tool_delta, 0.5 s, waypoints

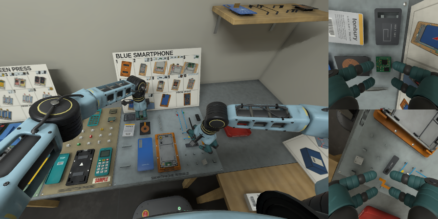R 162 536 247, -3 100 3, -64 -4 77, 22, tips 19 -19 109, 19 19 109, -19 18 109, -19 -18 109. L -125 570 435, 0 100 0, -12 0 99, 31, tips 19 23 109, 19 -24 109, -19 -24 109, -19 24 109. Base. Head -8 50. Camera 601, 0 77 64, 100 0 0

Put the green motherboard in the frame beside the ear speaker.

R460450487505499544501t500500500i500500500m500500500r500500500 L500500500499500500499t500500500i500500500m500500500r500500500 B500500500
